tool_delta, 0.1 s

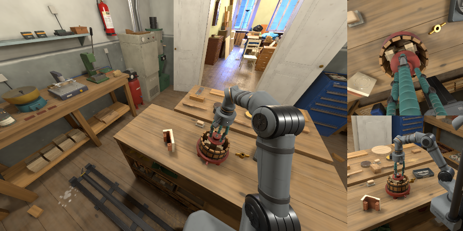R 273 576 467, 0 100 1, 100 0 -7, 60. Base. Camera 761, 0 66 75, 100 0 0

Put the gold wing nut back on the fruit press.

R500500498
